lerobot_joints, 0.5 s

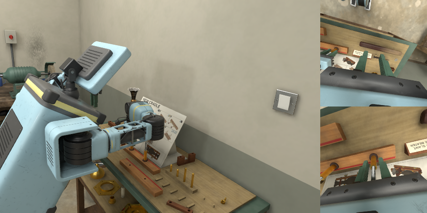R joints 121 0 -93 81 90 -88 82, 488 72 857, 1 -1 -100, 3 100 -1, 28. L joints 134 68 -71 128 115 -110 66, 362 301 1038, 0 -1 -100, -1 100 -1, 32. Torso joints 350. Base. Camera -189 -1001 1487, 60 74 -30, 79 -61 7
{"right_j1.pos": 120.9, "right_j2.pos": 0.3, "right_j3.pos": -92.5, "right_j4.pos": 81.0, "right_j5.pos": 89.6, "right_j6.pos": -87.8, "right_j7.pos": 82.2, "right_grip.pos": 26, "left_j1.pos": 134.4, "left_j2.pos": 67.7, "left_j3.pos": -71.1, "left_j4.pos": 127.8, "left_j5.pos": 114.6, "left_j6.pos": -110.1, "left_j7.pos": 66.1, "left_grip.pos": 29, "t1.pos": 350.1, "forward.pos": 0.0, "left.pos": 0.0, "turn_left.pos": 0.0}

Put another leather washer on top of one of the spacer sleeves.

{"right_j1.pos": 124.4, "right_j2.pos": 0.3, "right_j3.pos": -88.9, "right_j4.pos": 80.8, "right_j5.pos": 92.5, "right_j6.pos": -92.0, "right_j7.pos": 82.0, "right_grip.pos": 26, "left_j1.pos": 132.3, "left_j2.pos": 69.2, "left_j3.pos": -72.2, "left_j4.pos": 124.8, "left_j5.pos": 112.2, "left_j6.pos": -108.5, "left_j7.pos": 69.5, "left_grip.pos": 40, "t1.pos": 350.1, "forward.pos": 0.1, "left.pos": -0.2, "turn_left.pos": 0.0}
